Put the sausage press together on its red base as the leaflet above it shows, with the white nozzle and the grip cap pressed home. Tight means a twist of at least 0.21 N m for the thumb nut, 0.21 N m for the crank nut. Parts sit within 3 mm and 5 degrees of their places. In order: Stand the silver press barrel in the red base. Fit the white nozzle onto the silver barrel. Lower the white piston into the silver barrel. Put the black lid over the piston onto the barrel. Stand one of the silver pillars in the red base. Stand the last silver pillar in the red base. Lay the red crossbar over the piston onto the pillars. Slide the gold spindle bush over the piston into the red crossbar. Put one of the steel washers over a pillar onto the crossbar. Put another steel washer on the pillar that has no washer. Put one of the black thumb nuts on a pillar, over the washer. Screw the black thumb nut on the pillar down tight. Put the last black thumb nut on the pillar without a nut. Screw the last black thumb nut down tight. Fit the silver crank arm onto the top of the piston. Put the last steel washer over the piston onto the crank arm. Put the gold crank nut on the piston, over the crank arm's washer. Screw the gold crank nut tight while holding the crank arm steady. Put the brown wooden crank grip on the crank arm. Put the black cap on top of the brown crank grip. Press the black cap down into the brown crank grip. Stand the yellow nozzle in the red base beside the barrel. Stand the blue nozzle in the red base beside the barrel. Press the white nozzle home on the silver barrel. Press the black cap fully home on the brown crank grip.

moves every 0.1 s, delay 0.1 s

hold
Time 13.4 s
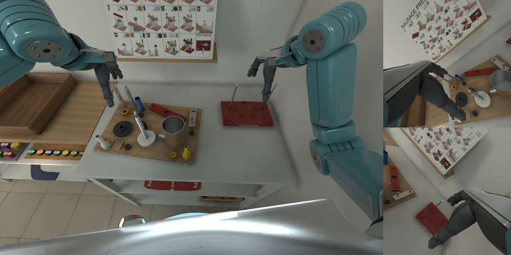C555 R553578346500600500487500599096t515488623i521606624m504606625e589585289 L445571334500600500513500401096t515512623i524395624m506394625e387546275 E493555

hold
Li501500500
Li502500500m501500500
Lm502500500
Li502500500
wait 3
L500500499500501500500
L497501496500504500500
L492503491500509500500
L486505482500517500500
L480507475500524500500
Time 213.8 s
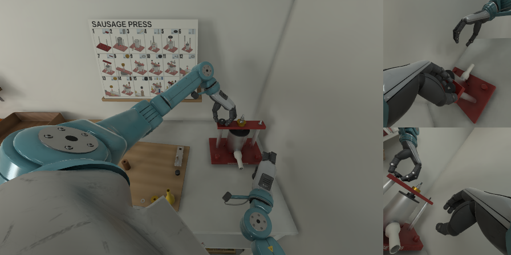C542 R564616330533554578536417542040t515519624i521574625m504574625e558609211 L533607377500600500405500532031t516477624i525430626m506431625e464574339 E547542

hold
L500500500500497500500
L500500500500482500500
L500501500500466501500
L499500500500458500500t500499500
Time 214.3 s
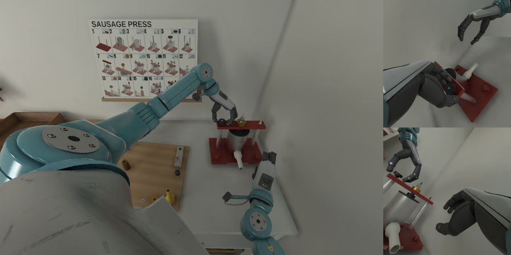C542 R564616330533554578536417542040t515519624i521574625m504574625e558609211 L533607377500600500401500514039t516480624i524427626m506427625e461575338 E547542

L500500500500456500500e481515489
L500500500500456500500m501500501
L501500499500456500500
L500500500500455500500
L500500500500458499500t499497500i500504500m500503500
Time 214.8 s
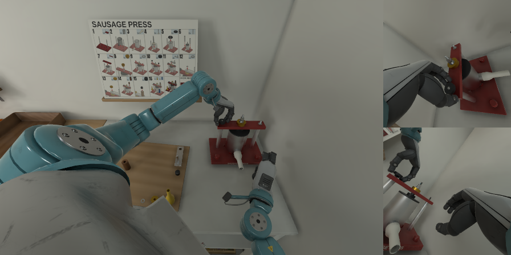C542 R564616330533554578536417542040t515519624i521574625m504574625e558609211 L533607377499600500421499439038t516479624i524427626m507426626e453583334 E547542

L501500500500473499500t499492500i500509500m500508500
Lt500488500i500513500m500513500
L500500501500498501500t500488500i500509500m500512500
L499500501500501501500t500501500i500507500m500506500
L499501500500510500500t500493498i499504499m499504498
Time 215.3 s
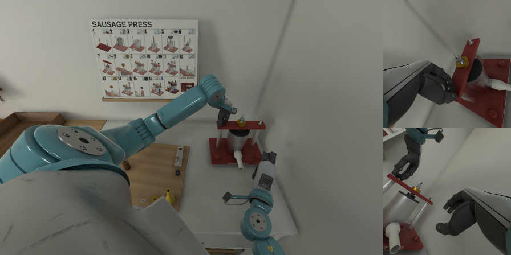C542 R564616330533554578536417542040t515519624i521574625m504574625e558609211 L534607377500600500445500417022t515473626i525437626m507435627e457586332 E547542

L499501500500520500500t501482494i498509497m499508495
L499501500500525500500t502471489i497512494m499512493
L499500500500526500500t502470488i497514494m499513493
L499500501500526500500t502470489i497515494m499515494
L500499501500526499500t501472490i498516495
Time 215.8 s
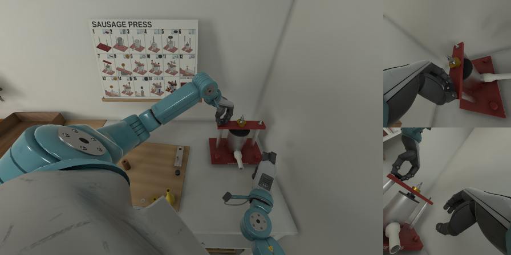C542 R564616330533554578536417542040t515519624i521574625m504574625e558609211 L533607377499600500418499443020t516471624i524437625m506436625e453583333 E547542

L500499501500526499500
L500499501500526500500t501471489
L500499501500525500500
L500499501500525500500
L500499501500526499500
